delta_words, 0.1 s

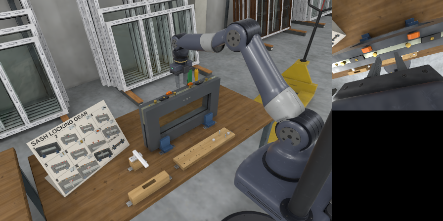R 50 548 1022, 0 100 1, 80 -1 60, 39. Base. Camera 1629, -3 57 82, 100 6 0

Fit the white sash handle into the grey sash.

R left 30 up 1 near 43 close 5 B500500500
